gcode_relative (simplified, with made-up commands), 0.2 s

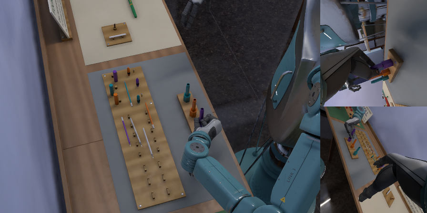R 431 -215 205, 0 0 -100, 42 91 0, 96, tips 15 -12 123, 21 106 124, 4 106 125. L 342 112 65, 53 -67 -52, 76 64 -5, 0, tips 15 -39 124, 17 -51 125, 7 -44 64. Base. Camera 285 791 1097, 15 -55 -82, -96 -27 0

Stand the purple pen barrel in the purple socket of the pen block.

T2 G91 G1 X0.3 Y-1.5 Z0.8 A-2.5 B-1.5 C0.0 S0.3
T2 M100 (index) -0.8 1.1 0.8
